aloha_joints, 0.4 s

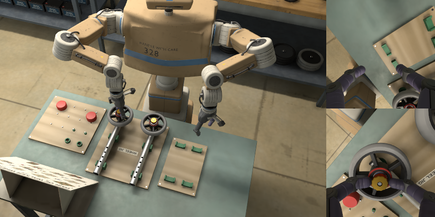R joints 111 23 -113 121 -68 8 152, 323 -181 90, 0 0 -100, 83 56 0, 28, tips 0 -23 130, 0 21 130. L joints 124 24 -119 102 -69 25 -53, 399 219 171, 0 0 -100, 79 -62 0, 57, tips 0 37 146, 0 -36 147. Torso joints 503. Base. Camera 1173 145 1344, -59 -8 -81, -15 99 1
[2.159, 0.421, -2.074, 1.788, -1.212, 0.443, -0.920, 0.45, 0.000, 0.037, 0.146, 0.000, -0.036, 0.147, 1.929, 0.395, -1.970, 2.110, -1.188, 0.134, 2.650, 0.22, 0.000, -0.023, 0.130, 0.000, 0.021, 0.130, 0.503, 0.000, 0.000, 0.000]

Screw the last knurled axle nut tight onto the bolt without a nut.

[2.156, 0.422, -2.075, 1.789, -1.210, 0.440, -0.919, 0.45, 0.000, 0.037, 0.146, 0.000, -0.037, 0.147, 1.956, 0.384, -2.011, 2.119, -1.146, 0.134, 1.767, 0.24, 0.000, -0.024, 0.130, 0.000, 0.023, 0.130, 0.505, 0.000, 0.000, 0.000]
